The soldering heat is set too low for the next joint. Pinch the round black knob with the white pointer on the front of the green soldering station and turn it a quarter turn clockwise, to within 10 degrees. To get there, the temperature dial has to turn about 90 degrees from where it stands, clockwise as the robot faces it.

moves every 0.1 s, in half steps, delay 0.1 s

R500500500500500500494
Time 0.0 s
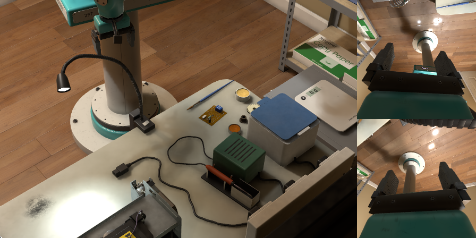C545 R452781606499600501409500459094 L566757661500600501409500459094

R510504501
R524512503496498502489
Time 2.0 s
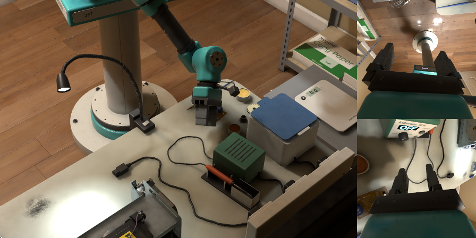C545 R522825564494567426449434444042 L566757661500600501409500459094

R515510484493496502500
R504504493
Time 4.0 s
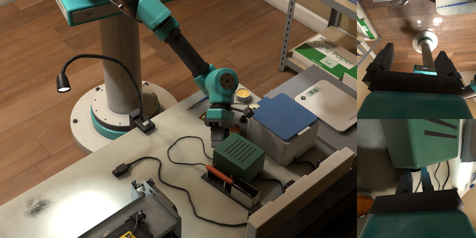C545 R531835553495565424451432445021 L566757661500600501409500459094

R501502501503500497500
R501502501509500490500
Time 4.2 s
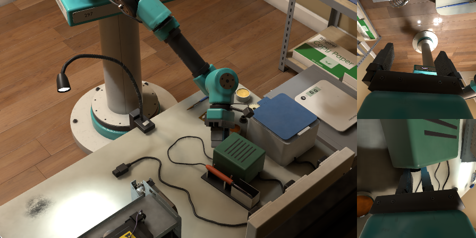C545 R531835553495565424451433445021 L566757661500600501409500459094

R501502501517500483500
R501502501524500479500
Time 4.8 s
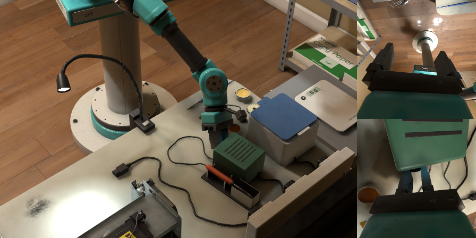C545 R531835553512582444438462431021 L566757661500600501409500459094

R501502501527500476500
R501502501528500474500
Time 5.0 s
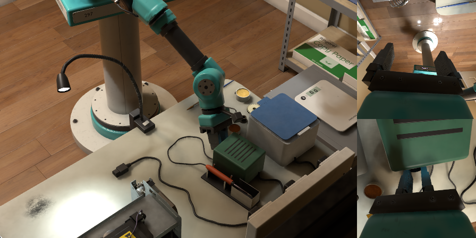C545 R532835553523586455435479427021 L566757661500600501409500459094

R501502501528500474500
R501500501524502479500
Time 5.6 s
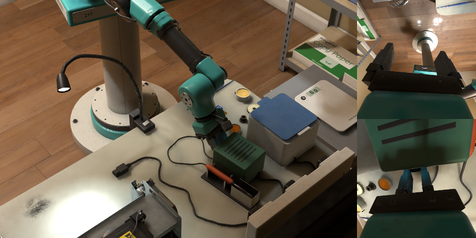C545 R532835554539588473433507426021 L566757661500600501409500459094

hold
R499500499499500501510
R499500499496500504508
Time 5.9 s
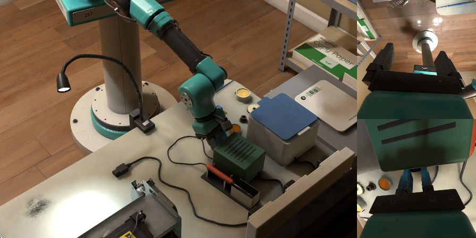C545 R532835554539588473433507426021 L566757661500600501409500459094

R499500499488500511500
R497500497481500518500
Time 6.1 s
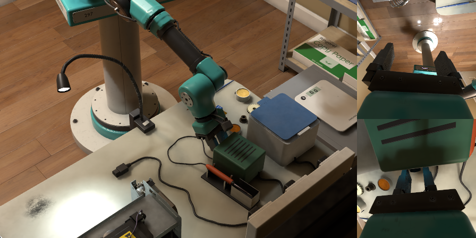C545 R532836554537588471433504426029 L566757661500600501409500459094

R497500497477500523500
R499500499473502524500
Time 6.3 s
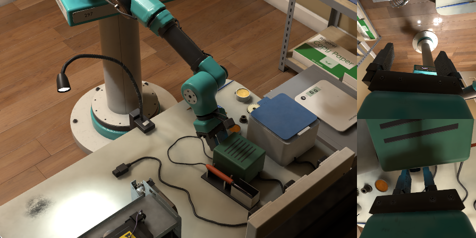C545 R532836554530588464433493426029 L566757661500600501409500459094

R501498499470500524500
R501500499470500527500
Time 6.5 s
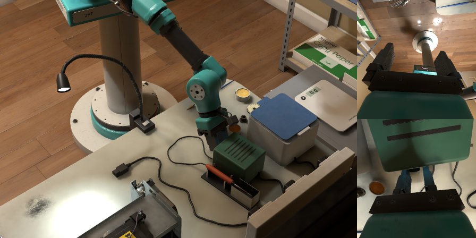C545 R531835553524587457434483427029 L566757661500600501409500459094

R501500499470500527500
R500498500469500526500
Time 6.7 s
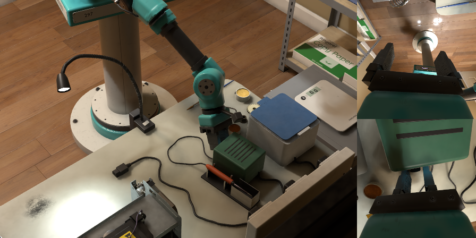C545 R531835553513583446437465431029 L566757661500600501409500459094

R499500499470500524500
R498500496472500526500
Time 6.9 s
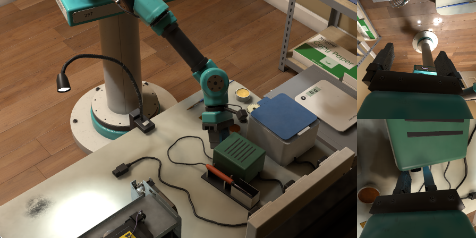C545 R531835553506577436441451436029 L566757661500600501409500459094

R500500497473500524500
R499496499477500520484
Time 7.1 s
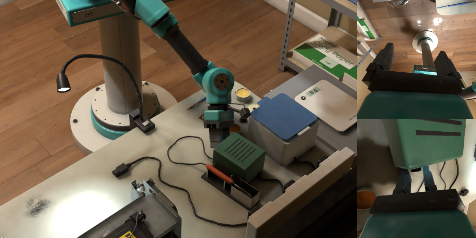C545 R531835553500572431445442440029 L566757661500600501409500459094

R499498499488500511500
hold
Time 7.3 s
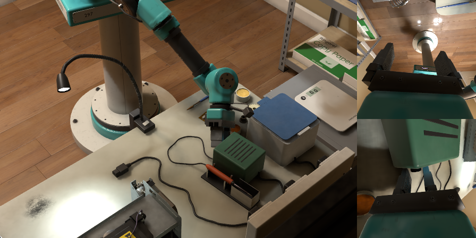C545 R531835553494564424451432446022 L566757661500600501409500459094

R500502500501500499500
R500502500504500496500
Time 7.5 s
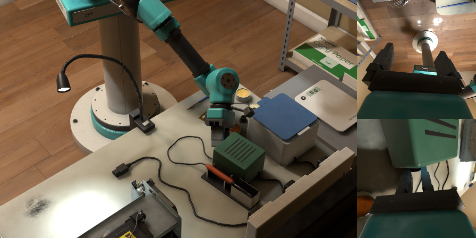C545 R531835553494564423451431446021 L565757661500600501409500459094

R500502500512500489500
R501502501520500483500
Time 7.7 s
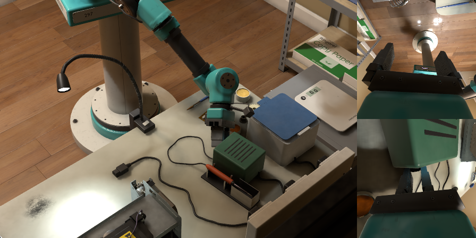C545 R531835553495565424450433446021 L566757661500600501409500459094

R501502501524498479500
R501502501527498476500
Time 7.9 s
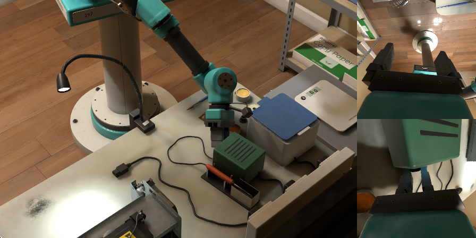C545 R531835553501572431445443439021 L566757661500600501409500459094

R501502501528500474500
R501502501528500474500
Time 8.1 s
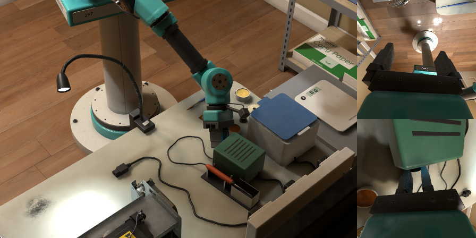C545 R531835553508579439440455434021 L566757661500600501409500459094

R501502501528500474500
R500502500528500474500
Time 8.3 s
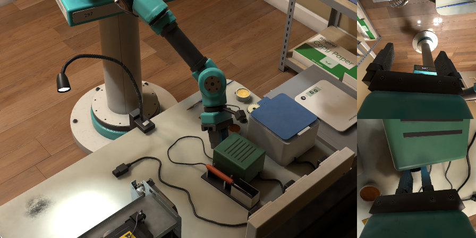C545 R531835553514583446437465430021 L566757661500600501409500459094

R500502500528500474500
R500502500527502476500
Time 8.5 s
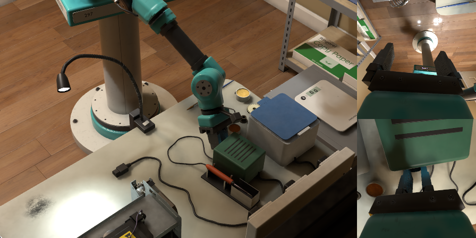C545 R532835554523586455435480427021 L566757661500600501409500459094

R500502500526502477500
R501500499522500482500
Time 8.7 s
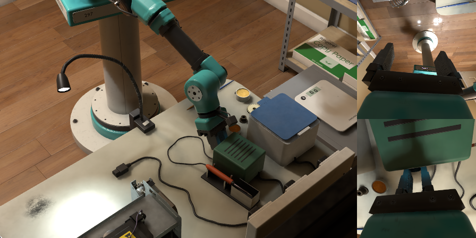C545 R532835554533588467433497426021 L566757661500600501409500459094

R501500499512500489500
hold
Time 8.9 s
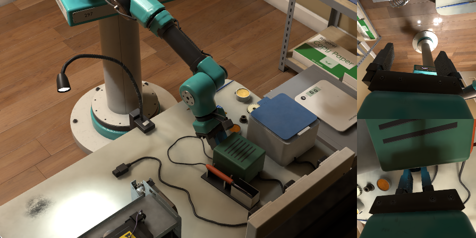C545 R532835554539588473433507426021 L565757661500600501409500459094

hold
R500500497500500500510
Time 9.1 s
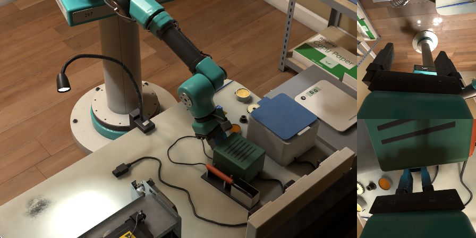C545 R532835554540588474433508426021 L565757661500600501409500459094

R500500497500500500507
hold
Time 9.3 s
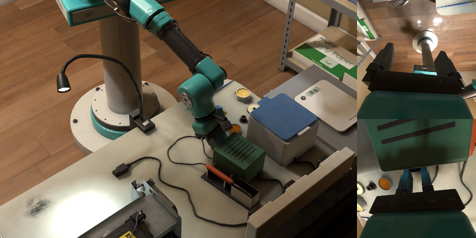C545 R532835554540588474433508426027 L566757661500600501409500459094

hold
R499498501
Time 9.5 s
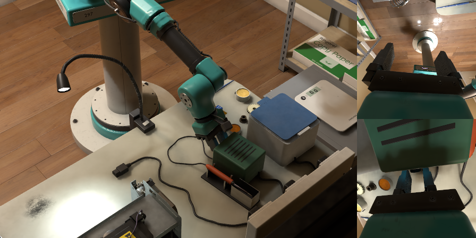C545 R532835554540588474433508426028 L566757661500600501409500459094

R493494505
R488486511500500500503
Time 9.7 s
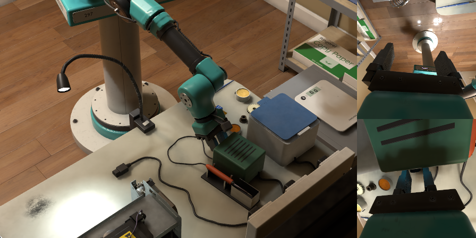C545 R532835554540588474433508426028 L566757661500600501409500459094

R480480517
R474470523500500500523
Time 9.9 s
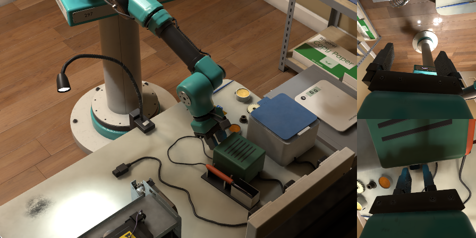C545 R530833555540588474433508426031 L566757661500600501409500459094

R462448533
R453428544501500501533
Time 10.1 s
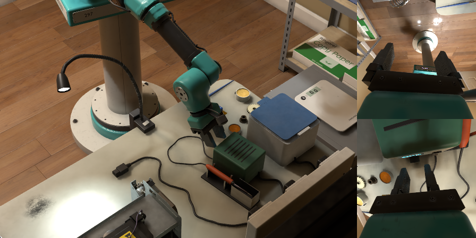C545 R527830558540588473433508426044 L566758661500600501409500459094

R452414545
R454414542500500500536
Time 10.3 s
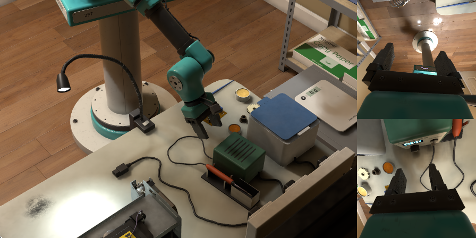C545 R523823562540588473433508426058 L566757661500600501409500459094

R466432532
R481458518
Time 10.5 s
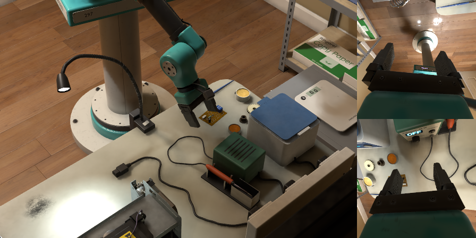C545 R517812567540588473433508426080 L566757661500600501409500459094

R493482507
hold
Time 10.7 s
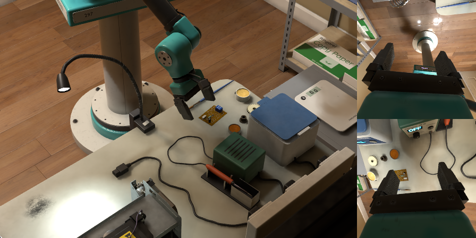C545 R516809569540588473433508426094 L566757661500600501409500459094

hold
hold
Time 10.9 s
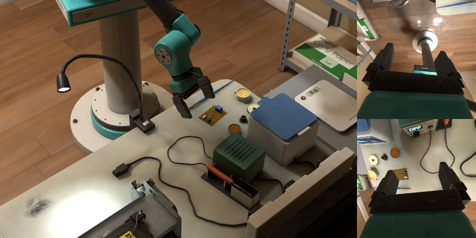C545 R515808569540588473433508426094 L566757661500600501409500459094

hold
hold
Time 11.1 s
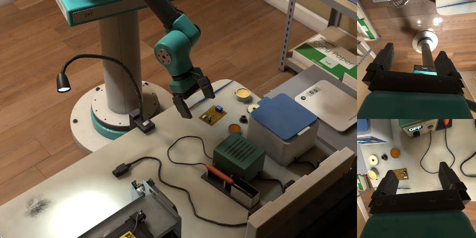C545 R515808569540588473433508426094 L566757661500600501409500459094

hold
hold
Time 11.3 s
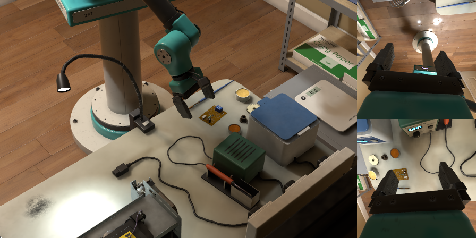C545 R515808569540588473433508426094 L566757661500600501409500459094

hold
hold
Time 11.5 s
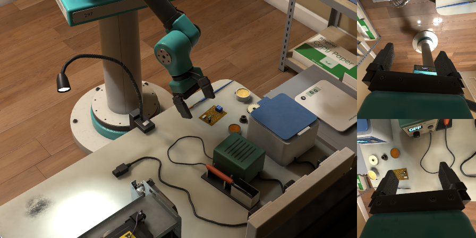C545 R515808569540588473433508426094 L566757661500600501409500459094

done
